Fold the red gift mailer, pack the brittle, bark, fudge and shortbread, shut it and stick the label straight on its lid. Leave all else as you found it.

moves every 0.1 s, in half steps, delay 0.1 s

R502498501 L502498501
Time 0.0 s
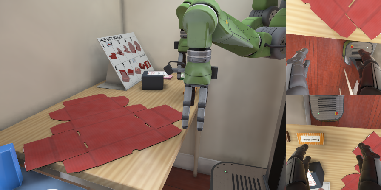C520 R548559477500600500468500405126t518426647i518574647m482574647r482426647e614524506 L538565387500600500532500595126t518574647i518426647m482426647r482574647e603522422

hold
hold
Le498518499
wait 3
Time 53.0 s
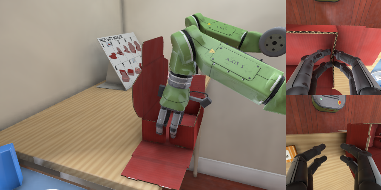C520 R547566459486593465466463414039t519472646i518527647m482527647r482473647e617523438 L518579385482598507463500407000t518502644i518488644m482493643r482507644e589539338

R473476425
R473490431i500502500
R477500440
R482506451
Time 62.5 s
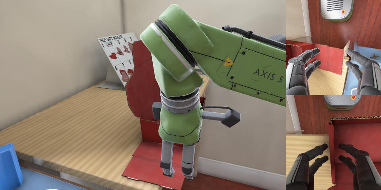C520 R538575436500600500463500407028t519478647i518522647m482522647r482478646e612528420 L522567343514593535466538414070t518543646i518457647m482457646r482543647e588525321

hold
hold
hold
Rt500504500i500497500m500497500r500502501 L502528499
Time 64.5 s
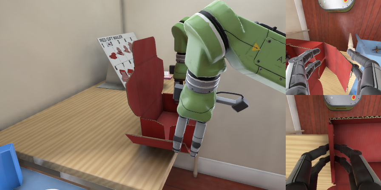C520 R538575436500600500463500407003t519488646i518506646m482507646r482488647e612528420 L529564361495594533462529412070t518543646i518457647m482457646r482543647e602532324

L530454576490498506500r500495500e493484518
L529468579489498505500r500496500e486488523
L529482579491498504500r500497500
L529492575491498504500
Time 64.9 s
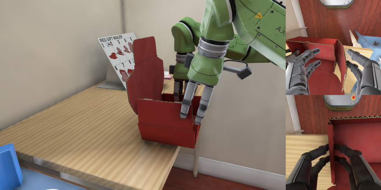C520 R538576436500600500463500407003t519488645i518506646m482507646r482488647e612528420 L534554377488596526462519410070t518543646i518457647m482457646r482541647e602529327

L529502568491498504500r500498500
L524516563489498505500r500499500
L520524552489498505500
L502502499500500500500
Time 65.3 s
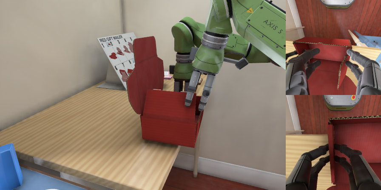C520 R538576436500600500463500407003t519488646i518506646m482507646r482488647e612528420 L540555392484597517463510408070t518543646i518457647m482457646r482544647e599528334

L482480440511504495500r500494499
L466478399519504494500
L461496382519504494500e513510458
L457524377517504493500
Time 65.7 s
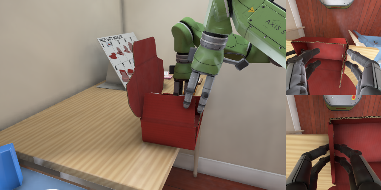C520 R538576436500600500463500407003t519488645i518506646m482507646r482489647e612528420 L537553384486597522462516409070t518543646i518457647m482457646r482541646e601528329

L454544380516504491500r500501500
L451528403512504488500r500502500
L445498432511502485500
L429466460503502481500r500502500
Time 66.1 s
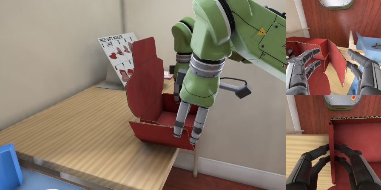C520 R538576436500600500463500407003t519488645i518507646m482507646r482489647e612528420 L527559360494594535461530413070t518543646i518457647m482457646r482541646e600530324

L421446481494500481500
L447456492
L484480498
L503494501498500501500
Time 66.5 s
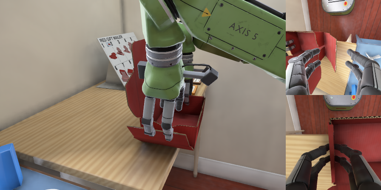C520 R538576436500600500463500407003t519488645i518507646m482507646r482489647e612528420 L513551354506594535465535413070t518543646i518457647m482457646r482542646e582517325

hold
L503498501
R500500500 L495500498t500497500i500503499m500503500r500497500
L465496480501500493500t500491500i500508499m500509500r500491500
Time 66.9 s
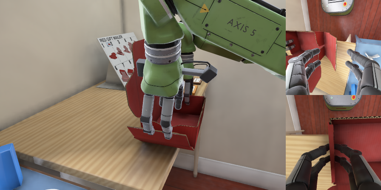C520 R538575435500600500463500407003t519488645i518507646m482507646r482488647e612528420 L513551354506594534465534413070t518543646i518457647m482457646r482542646e581517325

L438498461502500484500t500488500i500512500m500512500r500488500
L448530453t500488500i500512500m500512500r500488500
Re498498501 L474570459t500496500i500507500m500507500r500493500e477528486
L495588478t500484496i500523494m500523494r500477494
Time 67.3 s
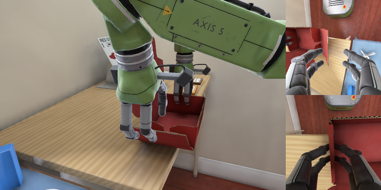C520 R538576436500600500463500407003t519488645i518507646m482507646r482488647e612528420 L503553348514593535467538413048t518531646i518467646m482467646r482532646e570513323

L505588496t500498500i500503500m500502500r500498500
L509576511t500490498i500513497m500513497r500488497
L513558525t500506502i500492503m500491503r500509503
L520508548
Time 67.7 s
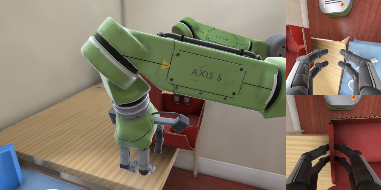C520 R538576435500600500463500407003t519488645i518507646m482507646r482488647e612528420 L502571346514593535467538413029t518523645i518478645m482478645r482521645e571523322

L529460570
L534440581500500500500i500495501
L535446583i500497500
L531460580i500498500
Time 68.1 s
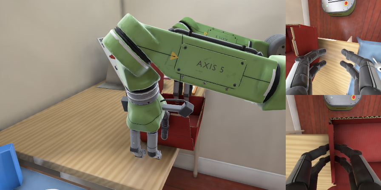C520 R538576435500600500463500407003t519488645i518507646m482507646r482489647e612528420 L507567359513593535467537413038t518527646i518473647m482473647r482527646e575522327

L529476575
L527490569
Ri500458467m500456464 L526500561
L520506548
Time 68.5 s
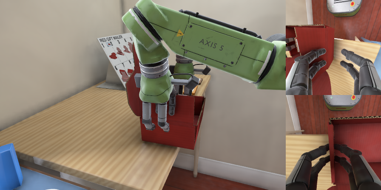C520 R538576436500600500463500407003t519488645i518507646m482507646r482488647e612528420 L513562375513593534467537413039t518528646i518472646m482472647r482527646e578520332

L515510537
L512516530498500501500
L511522521493500503500i500496501
L508530514489500505500m500495501
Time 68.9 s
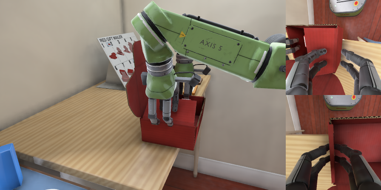C520 R538576436500600500463500407003t519488645i518507646m482507645r482488647e612528420 L517564384513593534467536413037t518528646i518474646m482475646r482527646e579521335

L506540508483500507500i500496501m500495501
L503542503480500509500i500498501m500495501
L504542500476500510500i500501500m500496501
L504540498473500509500
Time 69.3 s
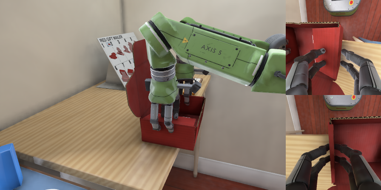C520 R538576436500600500463500407003t519488645i518507646m482507645r482488647e612528420 L517571386509597523466525409041t518528646i518470647m482471646r482528646e580524338

L501534497473500509500
L501522497483500507500i500502500m500501500
Lm500502500
Li500502500m500503500
